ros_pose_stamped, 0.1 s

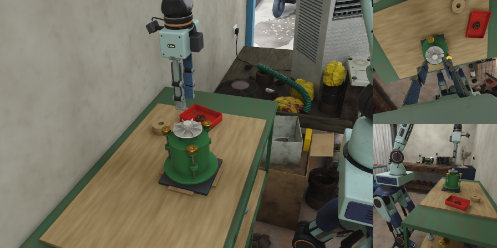R 499 92 276, 0 0 -100, 0 -100 0, 46. Base. Camera 203 735 683, 35 -75 -57, -92 -37 -7
pose: {position: {x: 0.4987, y: 0.0916, z: 0.2762}, orientation: {x: 1.000, y: 0.000, z: 0.001, w: 0.001}}
gripper: {position: 0.0459}
base: {forward: 0.0000, left: 0.0000, turn_left: 0.000}

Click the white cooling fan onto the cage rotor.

pose: {position: {x: 0.4985, y: 0.0915, z: 0.2948}, orientation: {x: 1.000, y: 0.000, z: 0.000, w: 0.001}}
gripper: {position: 0.0826}
base: {forward: 0.0000, left: -0.0001, turn_left: 0.000}
